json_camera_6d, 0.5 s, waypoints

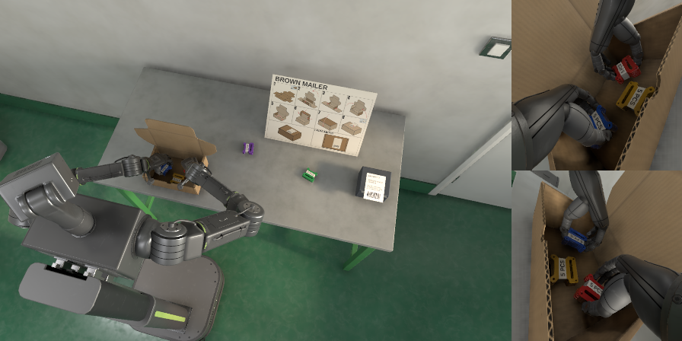R -282 7 1569, 0 37 93, -52 -80 31, 41, tips 13 12 105, 18 66 105, 4 66 105, -10 67 102, -23 62 92. L -388 -8 1580, 6 38 92, -66 71 -25, 36, tips 13 -14 105, 18 -66 106, 3 -59 105, -11 -66 102, -23 -59 92. Base. Camera 2237, -3 -41 -91
{"right": {"position": [-0.282, 0.007, 1.569], "rotation": [-0.857, 0.478, -0.193, -0.515, -0.797, 0.314], "gripper": 0.041, "thumb": [0.013, 0.012, 0.105], "index": [0.018, 0.066, 0.105], "middle": [0.004, 0.066, 0.105], "ring": [-0.010, 0.067, 0.102], "little": [-0.023, 0.062, 0.092]}, "left": {"position": [-0.388, -0.008, 1.580], "rotation": [0.753, 0.591, -0.289, -0.655, 0.713, -0.249], "gripper": 0.036, "thumb": [0.013, -0.014, 0.105], "index": [0.018, -0.066, 0.106], "middle": [0.003, -0.059, 0.105], "ring": [-0.011, -0.066, 0.102], "little": [-0.023, -0.059, 0.092]}, "base": [0.000, 0.000, 0.000]}

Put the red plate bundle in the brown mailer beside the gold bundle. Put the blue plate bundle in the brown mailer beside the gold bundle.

{"right": {"position": [-0.281, 0.012, 1.581], "rotation": [-0.858, 0.477, -0.191, -0.514, -0.799, 0.312], "gripper": 0.026, "thumb": [0.014, 0.035, 0.100], "index": [0.018, 0.054, 0.104], "middle": [0.003, 0.060, 0.104], "ring": [-0.010, 0.064, 0.102], "little": [-0.023, 0.062, 0.092]}, "left": {"position": [-0.388, -0.003, 1.592], "rotation": [0.753, 0.591, -0.288, -0.655, 0.714, -0.247], "gripper": 0.021, "thumb": [0.014, -0.036, 0.099], "index": [0.018, -0.054, 0.104], "middle": [0.003, -0.053, 0.103], "ring": [-0.010, -0.064, 0.102], "little": [-0.023, -0.059, 0.092]}, "base": [0.000, 0.000, 0.000]}
